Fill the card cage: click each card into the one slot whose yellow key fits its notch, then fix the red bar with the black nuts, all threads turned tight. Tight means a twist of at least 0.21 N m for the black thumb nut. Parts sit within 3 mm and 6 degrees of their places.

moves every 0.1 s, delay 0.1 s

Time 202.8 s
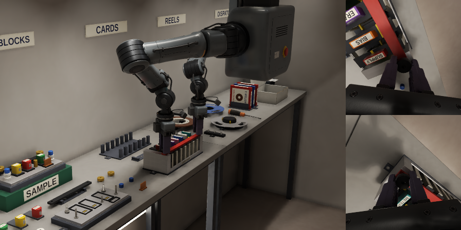C516 R528663765500600500534500406026e538566832 L493663703499600500542500409027e468557645

R500500501500512500500
L501501502
hold
R500500501500500500510 L501501502500500500510
R500500501500500500508 L501501502500500500508
hold
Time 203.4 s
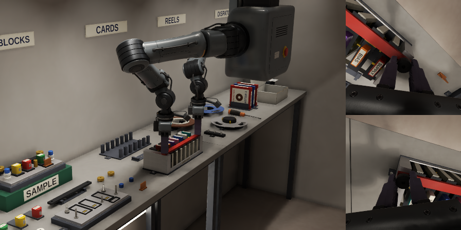C516 R528663765500600500493500400026e538566832 L493663704499600500501500400027e468557645

hold
hold
hold
R500500499500495500500 L500500499500496500500
R501500499500475500500 L500500500500477499500
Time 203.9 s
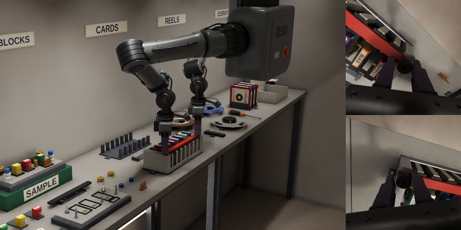C516 R528663765500600500494500400034e538566832 L493663704499600500502500400035e467557645

R501500500500453500500e494487496 L500500500500456499500
R500500501500443500500 L499500500500447500500
R499500500499442500500 L499500500500446501500e500502498
R500500499499442500500e494485495 L500500500501446500500
R500500500500442500500 L501499500501446500500
